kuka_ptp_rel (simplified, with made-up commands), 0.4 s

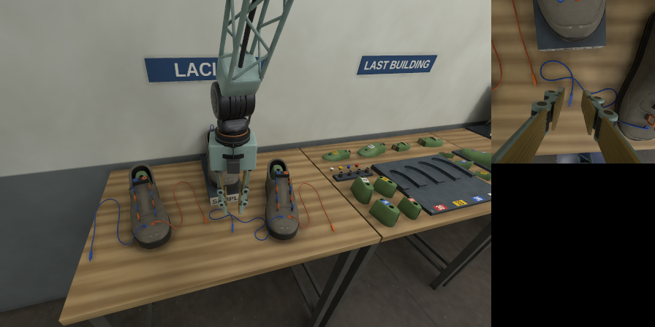R joints -4 43 104 0 34 16, 795 56 78, -1 0 -100, -20 -98 1, 34. Torso joints 162. Camera 305 176 585, 79 -25 -56, -28 -96 3

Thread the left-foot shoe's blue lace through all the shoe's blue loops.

PTP_REL {A1 -0.29, A2 1.75, A3 0.33, A4 -0.71, A5 -2.15, A6 1.30}
